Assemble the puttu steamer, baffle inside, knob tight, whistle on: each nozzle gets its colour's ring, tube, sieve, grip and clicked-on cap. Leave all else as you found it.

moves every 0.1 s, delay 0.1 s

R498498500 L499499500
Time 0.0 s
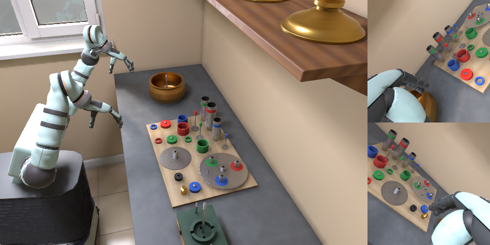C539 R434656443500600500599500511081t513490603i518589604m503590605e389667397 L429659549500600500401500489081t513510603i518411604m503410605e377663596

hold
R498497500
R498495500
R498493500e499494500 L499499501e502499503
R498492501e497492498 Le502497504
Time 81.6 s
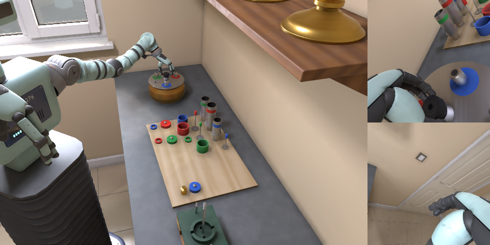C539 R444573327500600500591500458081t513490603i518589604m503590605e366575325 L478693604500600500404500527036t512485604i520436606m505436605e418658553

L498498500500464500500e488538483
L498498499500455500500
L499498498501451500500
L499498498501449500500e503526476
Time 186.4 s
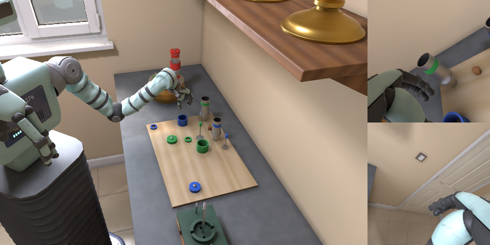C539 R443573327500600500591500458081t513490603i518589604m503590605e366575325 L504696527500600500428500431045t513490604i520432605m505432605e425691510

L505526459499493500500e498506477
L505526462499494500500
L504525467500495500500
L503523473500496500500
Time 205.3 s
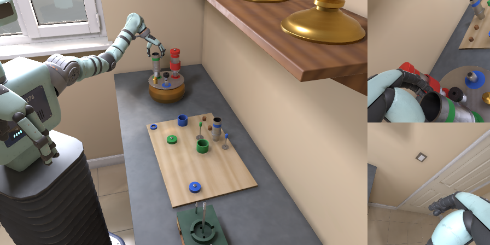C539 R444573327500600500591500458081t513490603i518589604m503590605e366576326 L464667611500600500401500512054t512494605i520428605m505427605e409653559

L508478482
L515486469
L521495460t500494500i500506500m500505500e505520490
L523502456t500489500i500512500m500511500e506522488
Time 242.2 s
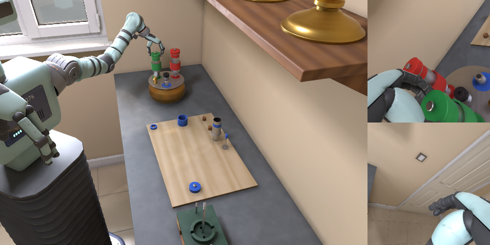C539 R444573327500600500591500458081t513490603i518589604m503590605e366575325 L464666612500600499400500495044t511490605i521433606m506434605e407655558

Lt500501500i500498500m500498500
Lt500501500i500498500m500498500
Lt501505499i500495500m500495500
Lt501509499i499490500m500490500
Lt501507500i499492500m500492500
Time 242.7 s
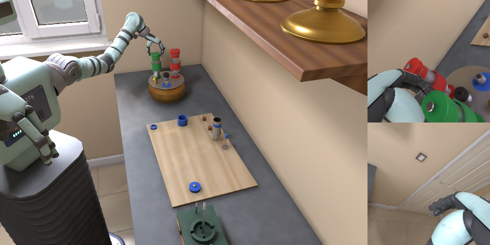C539 R443573327500600500591500458081t513490603i518589604m503590605e366575325 L464666611500600499400500495050t511493604i521430606m506430605e407654558

Lt501503501i499497500m500497500
L498497499i499501500
L498491499t500498500
L500485498
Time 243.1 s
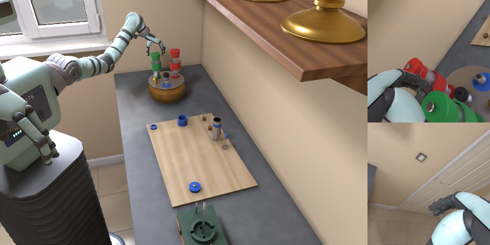C539 R444573327500600500591500458081t513490603i518589604m503590605e366575325 L464666611500600499400500495063t513499605i520423606m506423605e407654559

L505482492
L510482484500499500500
L517492471500498500500
L521504460500498500500t500497500i500501500m500503500
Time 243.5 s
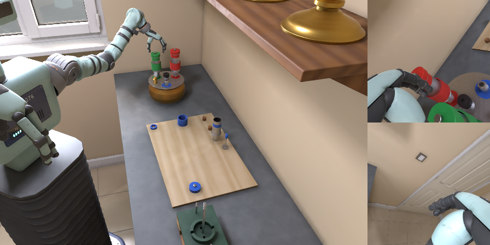C539 R443573327500600500591500458081t513490603i518589604m503590605e366575325 L467659608500600499400499494061t512497604i520424606m506424605e408652559

L521512455500498500500t500495500i500503500m500505500
L517517453t500495500m500505500e500531484
L513521453499498499500t500495500i500503500m500505500e498533482
L509524453499498499500t500496500i500503500e495532481
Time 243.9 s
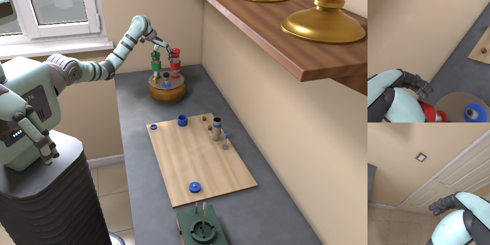C539 R444573327500600500591500458081t513490603i518589604m503590605e366575325 L476664589499600500400499491054t513494604i520426606m506428605e408664554

L505525453499498499500i500503500e492530479
L501527454499498500500i500503500m500501500e490529478
L498528454499498500500i500499500e488529476
L495529455499498500500t500494500i500501500m500503500e487529474
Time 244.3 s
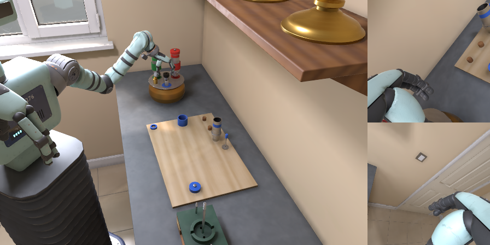C539 R444573327500600500591500458081t513490603i518589604m503590605e366575326 L479676569500600501401500487047t513490604i520429606m506431605e405677545

L492530456499498500500t500500501m500501500e484528472
L489530458499498500500t500497500m500502500e481527470
L486531460t500503500i500502500m500499500e479525467
L484532461500499500500
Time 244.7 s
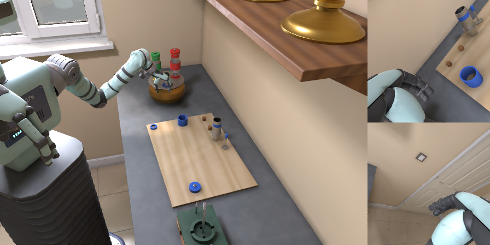C539 R444573327500600500591500458081t513490603i518589604m503590605e366575326 L476689550500600500401500484044t513488605i520430606m506433605e398690532

L482532463500498500500t500502500
L481533466e466513471
L482532472499499500500e462504487
L484529479e464497500
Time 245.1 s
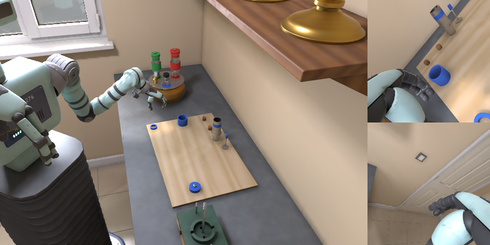C539 R443573327500600500591500458081t513490603i518589604m503590605e366575326 L469704533500600501402500482045t513489605i520431606m506432605e385698517

L489523487e473494507
L494515495e484493510
L498507499e492495507
L499501500500500500500e498498503
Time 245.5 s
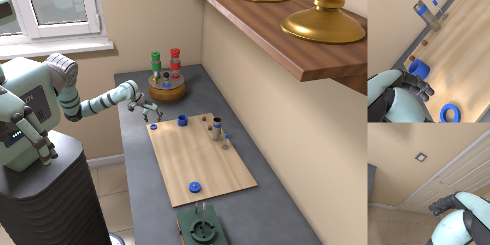C539 R443573327500600500591500458081t513490603i518589604m503590605e366575326 L464715527500600500402500481045t513490605i520431606m506432605e373696519

L499499500
hold
hold
hold
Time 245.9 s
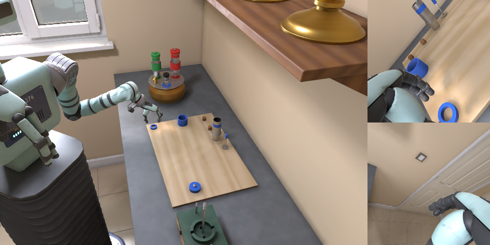C539 R443573327500600500591500458081t513490603i518589604m503590605e366575326 L464716526500600500402500481045t513490605i520431606m506432605e372696520

hold
L500499501
hold
L499498501
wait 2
L499503500
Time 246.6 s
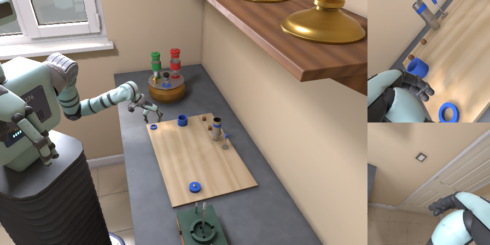C539 R443573327500600500591500458081t513490603i518589604m503590605e366575326 L464716527500600500402500481045t513490605i520431606m506432605e372696520

L499507500
L499513501
L500517501t500497500i500502500m500503500e495498502
L500514500t500495500i500505500m500505500e495498504
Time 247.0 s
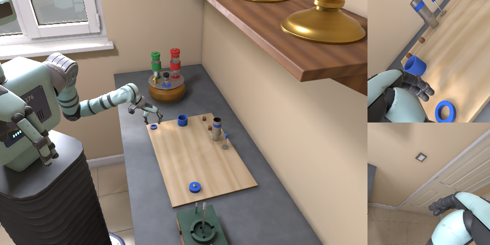C539 R443573327500600500591500458081t513490603i518589604m503590605e366575326 L464720527500600500402500481045t513490605i520431606m506432605e371696519

L499509501m500505500
L499504501t500495500i500505500m500505500
Lt500496500i500506500m500505500
L499499500t500496500i500506500m500505500
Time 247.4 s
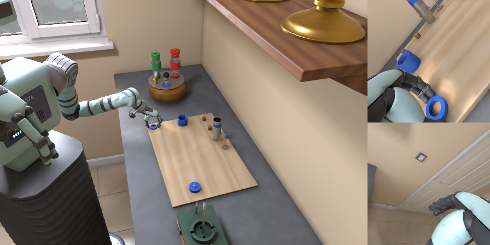C539 R443573327500600500591500458081t513490603i518589604m503590605e366575326 L464725527500600500402500481036t513485605i520436606m506437605e370695520

Lt500495500i500507500m500506500
Lt500500499i500507500m500501500
Lt500498499i500503499m500502499
L499496500t500493498i500504498m500503498
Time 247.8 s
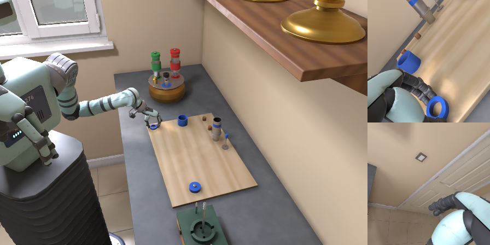C539 R443573327500600500591500458081t513490603i518589604m503590605e366575326 L464724527500600500402500481030t513483605i520440606m506441606e370695520

L499491500t501487498i500505498m500505498
L505484504t501486498i499505499
L514479509i499506499
L522476516500499500500t501488498
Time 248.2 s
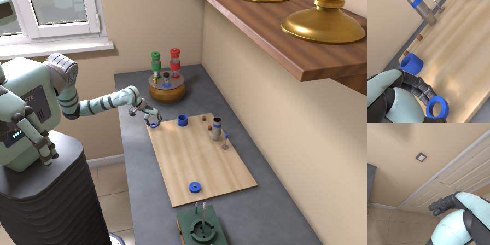C539 R443573327500600500591500458081t513490603i518589604m503590605e366575326 L465721528500600500402500481028t513482604i520441605m506442605e371695521

L527475524t501489498m499505499
L529474529
L527473532
L522473534
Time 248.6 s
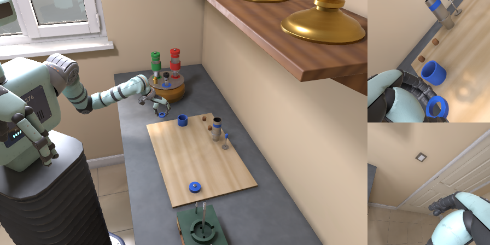C539 R444573327500600500591500458081t513490603i518589604m503590605e366575326 L477711537500600500402500480028t513482605i520441606m505442605e385692530

L518473537
L513474539500499499500e520483518
L509475540e516483516
L504476542e512481517
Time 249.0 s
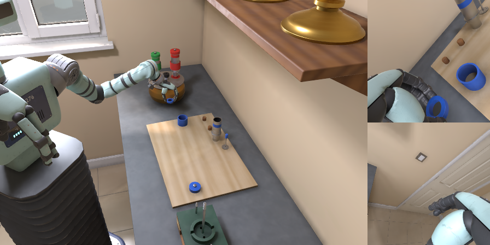C539 R443573327500600500591500458081t513490603i518589604m503590605e366575326 L486700554500600499402500480028t513482605i520441606m505442605e396684540

L499478543
L493480543501499500500
L488483543
L485487539
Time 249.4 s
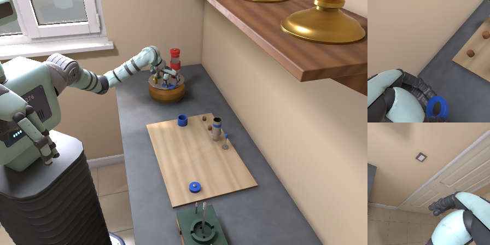C539 R444573327500600500591500458081t513490603i518589604m503590605e366575325 L486691573500600499402500479028t513482605i520441606m505442605e400676548

L484492533
L486498524
L490503514
L494504506
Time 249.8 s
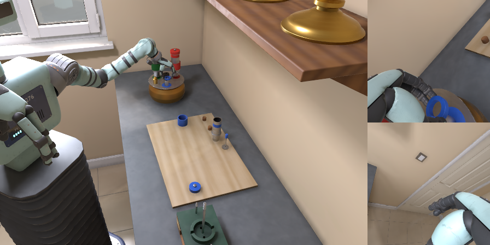C539 R443573327500600500591500458081t513490603i518589604m503590605e366575325 L480688588500600499402500479028t513482605i520441606m505442605e398671552

hold
L498498499
hold
hold
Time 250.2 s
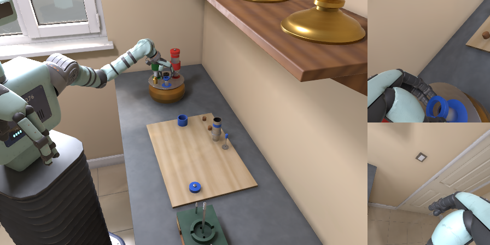C539 R444573327500600500591500458081t513490603i518589604m503590605e366575326 L479689589500600500402500479028t513482605i520441606m505442605e398671552

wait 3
L499498498
hold
hold
L498497500
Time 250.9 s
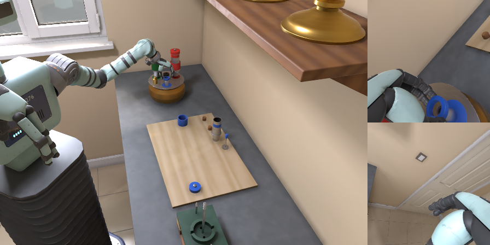C539 R444573327500600500591500458081t513490603i518589604m503590605e366575326 L479689589500600500402500479028t513482605i520441606m505442605e397671552

L498498500
L498500500
L499502500e502504497
L499503500
L499503500
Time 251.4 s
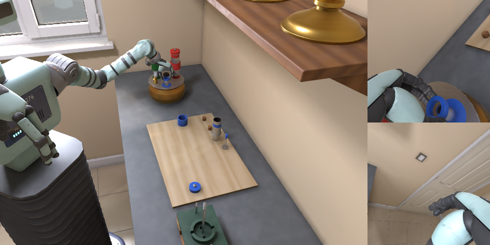C539 R443573327500600500591500458081t513490603i518589604m503590605e366575326 L479691589500600500402500479028t513482605i520441606m505442605e398672551

L499504499
L498506499
L498510499
L499513500
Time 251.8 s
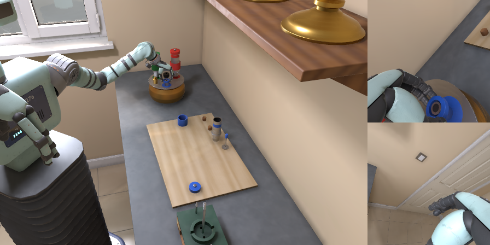C539 R444573327500600500591500458081t513490603i518589604m503590605e366575326 L479694589500600500402500479028t513481605i520441606m505442605e398673550

L499511500
L498506499
L498501499
hold
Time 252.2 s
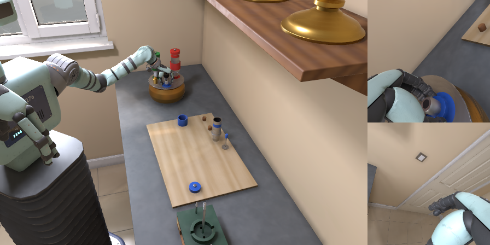C539 R444573327500600500591500458081t513490603i518589604m503590605e366575326 L479699589500600500402500479028t513482605i520441606m505442605e397675549

L499498500
hold
hold
Lt500492498i499506499m501504499
Lt500497500i500502500m500501500
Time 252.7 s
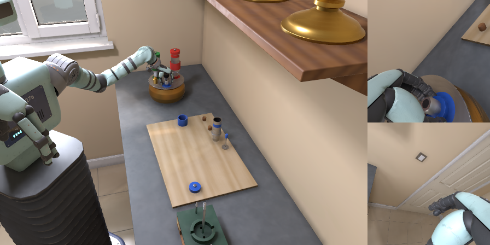C539 R444573327500600500591500458081t513490603i518589604m503590605e366575326 L479699589500600500402500479028t513482605i520441606m505442605e397675548

Lt500501500i500499500m500499500
Lt500501500i500498500m499499500
Lt500501500i500498500m500498500
Lt500502500i500497500m500497500
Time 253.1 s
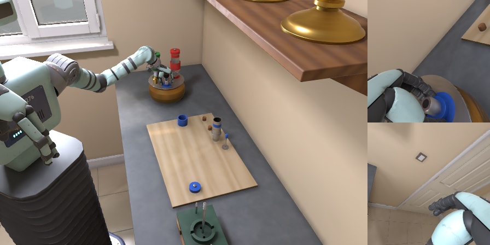C539 R444573327500600500591500458081t513490603i518589604m503590605e366575326 L479699589500600500402500479031t512484605i520439606m505440606e397675548

Lt500505500i500494500m500494500
Lt500506500i500493500m500492500
hold
hold
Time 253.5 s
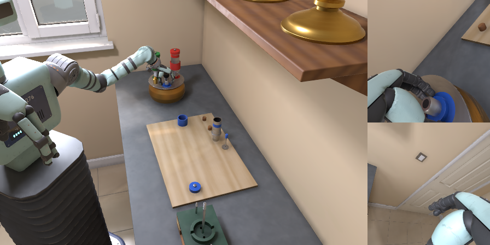C539 R444573327500600500591500458081t513490603i518589604m503590605e366575326 L479699589500600500402500479042t512488605i520433606m505433606e397675548

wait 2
L498497499
L498491499
L499485499
L503479495
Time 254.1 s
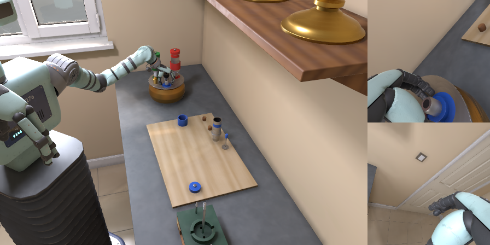C539 R444573327500600500591500458081t513490603i518589604m503590605e366575326 L479698589500600500402500479046t512490605i520431606m505431606e397675549

L507475488
L516477476500501500500e512497500
L524483465500503500500t500502500i500498500m501498500
L529488459500503500500
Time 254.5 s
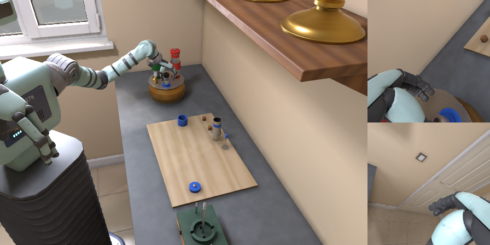C539 R443573327500600500591500458081t513490603i518589604m503590605e366575326 L483689584500600500402500479046t512490605i520431606m505431606e400672550

L530491458500503499500
L530493458500503499500
L529493458499503500500e525500489
L529494458499503500500e527500487
